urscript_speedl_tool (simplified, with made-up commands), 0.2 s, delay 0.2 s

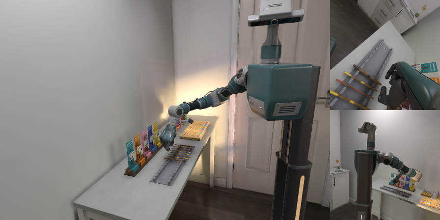R 1 537 1112, -8 96 27, -42 21 -88, 11, tips 18 29 106, 18 66 108, 6 43 74, -10 40 66, -21 39 59. Base. Camera 625, -1 26 97, 100 5 0

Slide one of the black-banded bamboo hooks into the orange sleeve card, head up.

speedl(in_tool([0.019, 0.018, 0.076, 0.03, 0.11, -0.01]), a=5)
rq_move(226)
set_thumb([0.000, 0.000, 0.000])
set_index([0.000, 0.000, 0.000])
set_middle([0.000, 0.000, 0.000])
set_ring([0.000, 0.000, 0.000])
set_little([0.000, 0.000, 0.000])
set_base([0.000, 0.000, 0.00])
